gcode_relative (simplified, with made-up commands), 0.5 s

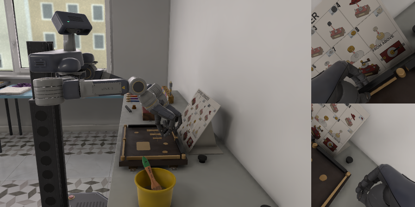R 489 -418 182, 1 0 -100, 99 11 1, 0, tips 15 41 124, 24 50 125, 7 50 125, -10 41 60, -21 40 54. L 593 -88 78, 0 0 -100, -100 1 0, 10, tips 15 -34 125, 24 -58 126, 6 -58 126, -10 -42 56, -22 -42 51. Base. Camera 357 -1312 555, 10 96 -26, 99 -10 2

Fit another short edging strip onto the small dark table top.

T2 G91 G1 X-2.5 Y2.3 Z-4.8 A-0.4 B0.4 C-0.5 S0.0
